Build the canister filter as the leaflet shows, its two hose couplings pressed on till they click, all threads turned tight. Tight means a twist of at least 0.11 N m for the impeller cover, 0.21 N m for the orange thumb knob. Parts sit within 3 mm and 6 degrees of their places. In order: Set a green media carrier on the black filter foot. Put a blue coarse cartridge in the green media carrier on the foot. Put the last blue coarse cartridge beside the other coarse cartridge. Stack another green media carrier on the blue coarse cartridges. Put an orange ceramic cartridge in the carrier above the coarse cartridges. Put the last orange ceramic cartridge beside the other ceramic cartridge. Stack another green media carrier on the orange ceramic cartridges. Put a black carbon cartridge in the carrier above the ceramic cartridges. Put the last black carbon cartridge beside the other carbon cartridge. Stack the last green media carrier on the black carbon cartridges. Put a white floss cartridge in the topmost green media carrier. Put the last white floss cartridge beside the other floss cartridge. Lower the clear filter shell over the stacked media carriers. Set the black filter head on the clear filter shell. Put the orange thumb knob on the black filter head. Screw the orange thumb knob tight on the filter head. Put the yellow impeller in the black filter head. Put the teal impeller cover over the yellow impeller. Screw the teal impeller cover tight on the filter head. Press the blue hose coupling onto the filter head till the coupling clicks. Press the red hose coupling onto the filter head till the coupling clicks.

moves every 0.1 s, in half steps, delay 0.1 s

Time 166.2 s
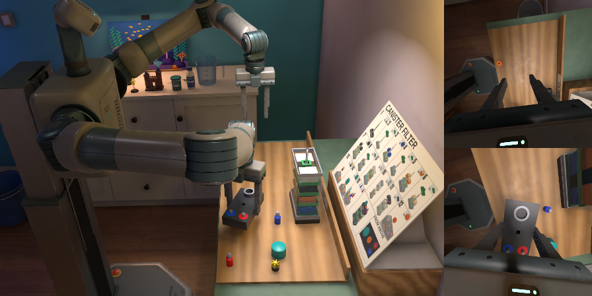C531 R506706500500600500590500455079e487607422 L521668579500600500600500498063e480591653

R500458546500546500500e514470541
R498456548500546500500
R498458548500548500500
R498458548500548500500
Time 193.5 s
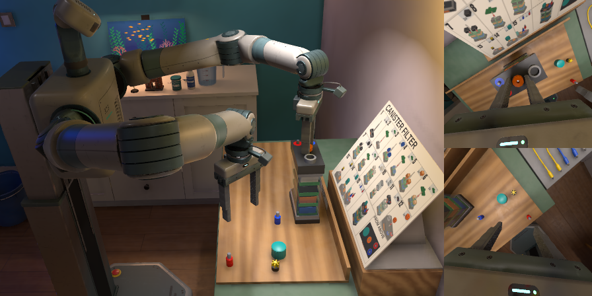C531 R503683470500600500421500438088e463586400 L556667518500600500468500405038e503606586

L498498502500368500500
L498498502500366500500
L496498502500368500500e497494490
L496498502500368500500
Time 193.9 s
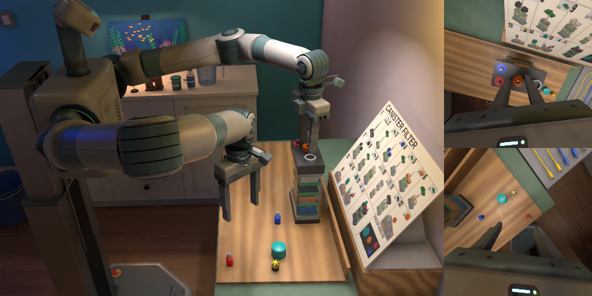C531 R503683470500600500421500438088e463586400 L556667518500600500546500411038e503605585

L498496502500368500500
L498496502500368500500e497492490
L496498502500368500500
L496498502500366500500
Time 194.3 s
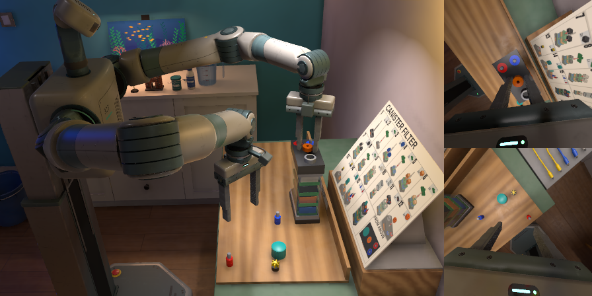C531 R503683470500600500421500438088e463586400 L556667518500600500596500471038e503603585

L496498502500366500500e497492490
L498498502500368500500
L498496502500368500500
L496498502500368500500e497492490
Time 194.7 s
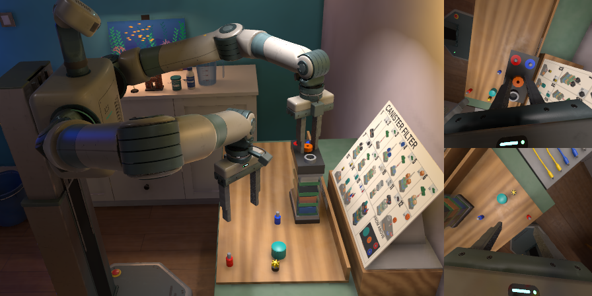C531 R503683470500600500421500438088e463586400 L556667518500600500588500548038e502601585

L496498502500368500500
L498498502500368500500e495486488
L498498502500368500500
L498496504500366500500
